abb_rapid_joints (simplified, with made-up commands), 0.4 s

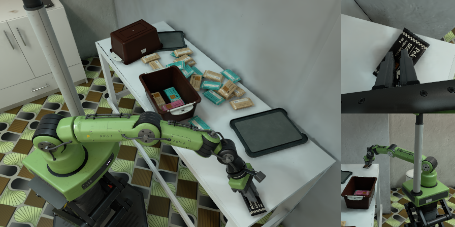R joints -32 77 -20 37 -2 35 -147, 662 264 849, 59 2 -81, 2 -100 -1, 13. Torso joints 177. Camera 633 -222 1719, -37 56 -74, 84 54 -1
MoveAbsJ [-32.2,76.6,-19.9,37.1,-2.0,34.7,-146.6], v10, fine, tool0;
g_MoveTo 13.0;
Set_torso [177.1];

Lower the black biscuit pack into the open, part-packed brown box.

MoveAbsJ [-32.7,74.5,-20.2,42.2,-3.1,31.8,-147.7], v60, fine, tool0;
g_MoveTo 12.8;
